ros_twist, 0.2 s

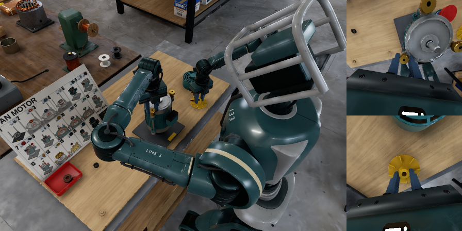R 400 -293 38, 0 -1 -100, -39 -92 1, 27. L 439 37 230, 0 0 -100, -47 -88 0, 24. Base. Camera -4 547 979, 36 -54 -76, -81 -58 3

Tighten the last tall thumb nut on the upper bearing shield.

right_twist: {linear: {x: 0.001, y: 0.001, z: 0.042}, angular: {x: 0.00, y: 0.00, z: 0.02}}
right_gripper: {position: 0.000}
left_twist: {linear: {x: -0.001, y: -0.002, z: 0.000}, angular: {x: 0.02, y: 0.00, z: -0.02}}
left_gripper: {position: 0.000}
cmd_vel: {linear: {x: 0.000, y: 0.000}, angular: {z: 0.00}}
